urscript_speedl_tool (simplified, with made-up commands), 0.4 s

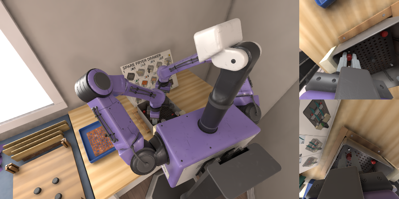R 83 705 695, 0 100 0, 95 0 -30, 17. L 29 719 508, 0 100 0, 13 0 99, 17. Base. Camera 796, 0 72 69, 100 1 0

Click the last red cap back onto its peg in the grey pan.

right: speedl(in_tool([0.000, 0.000, 0.016, 0.00, 0.00, 0.00]), a=5)
right: rq_move(255)
left: speedl(in_tool([0.000, 0.000, 0.000, 0.00, 0.00, 0.00]), a=5)
left: rq_move(255)
set_base([0.000, 0.000, 0.000])
